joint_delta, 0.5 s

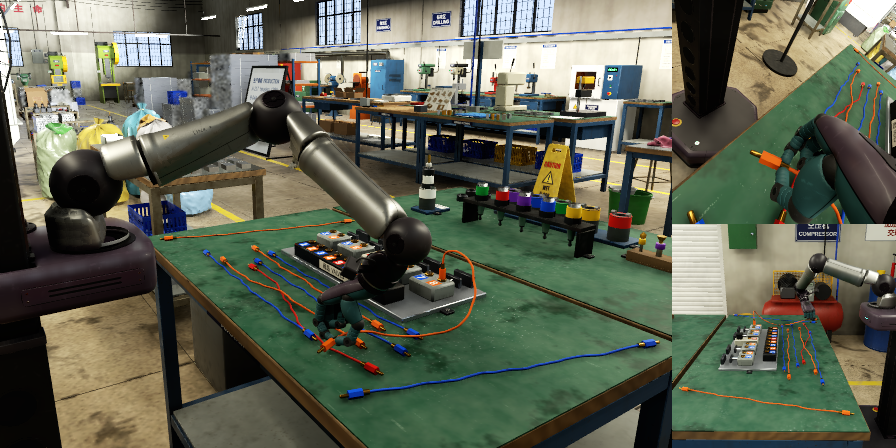R joints 15 73 -52 75 -128 -97 3, 382 -286 43, -15 -5 -99, -27 96 0, 0, tips 18 34 106, 19 52 107, 7 44 65, -10 42 58, -22 41 53. Torso joints 723. Base. Camera -91 -1014 510, 53 80 -27, 84 -55 0

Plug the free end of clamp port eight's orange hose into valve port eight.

R514373543633639547412500t501512494i503489493m500501499r500501498l500500499 B500500500
